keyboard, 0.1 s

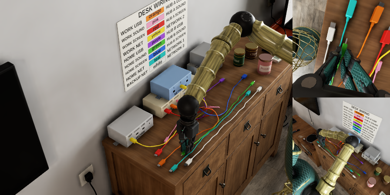R 106 1176 1135, -1 100 0, -76 0 65, 10. Camera 1211, -4 62 79, 100 6 0

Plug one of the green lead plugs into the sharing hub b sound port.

> d2 r11 w6 e5 x10
